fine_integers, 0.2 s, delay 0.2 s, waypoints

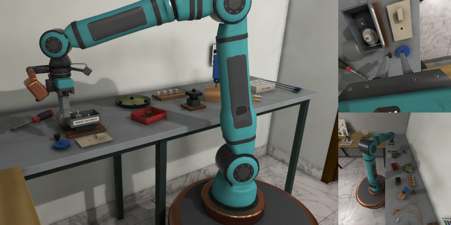R 333 564 111, 0 0 -100, -100 0 0, 30. Camera -589 780 435, 77 -54 -34, -56 -83 2
33296,56359,11078,-22226,22199,-103,2986

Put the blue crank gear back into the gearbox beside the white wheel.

30163,59220,7078,-22244,22212,47,2986
